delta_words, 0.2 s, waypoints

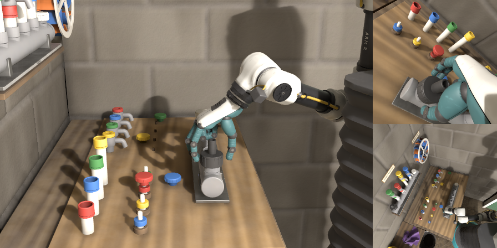R 61 434 1019, 0 100 0, -100 0 -2, 61, tips 15 9 124, 24 86 125, 7 84 125, -10 41 60, -22 41 53. Base. Camera 552, 0 33 94, 100 0 0

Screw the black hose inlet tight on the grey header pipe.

R right 0 tipaway 0 close 2t500500500i500498500m500501500r500500501l501499504 B500500500
